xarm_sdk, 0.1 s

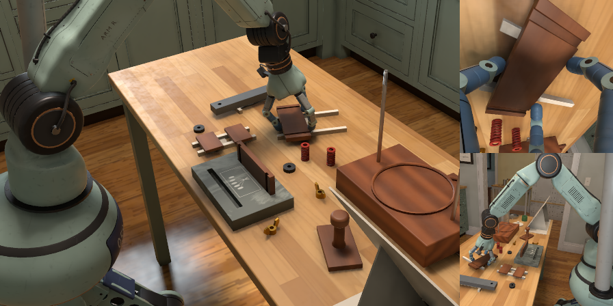R 474 273 26, 25 0 -97, 97 1 25, 81, tips 0 -49 146, 41 24 146, -42 25 147. Base. Camera 284 -915 779, 1 82 -57, 99 -7 -8
arm.set_servo_cartesian([473.7, 272.6, 26.4, 165.5, 0.2, 90.8])
arm.set_gripper_position(485)
arm.move_thumb(0.0, -48.9, 146.3)
arm.move_index(41.3, 24.4, 146.5)
arm.move_middle(-42.1, 24.6, 146.7)
base.move(0.0, 0.0, 0.0)

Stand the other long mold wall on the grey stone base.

arm.set_servo_cartesian([475.1, 272.8, 25.5, 163.4, 0.2, 90.8])
arm.set_gripper_position(402)
arm.move_thumb(0.0, -51.9, 146.3)
arm.move_index(31.3, 18.4, 146.5)
arm.move_middle(-32.1, 18.6, 146.7)
base.move(0.1, -0.1, 0.0)
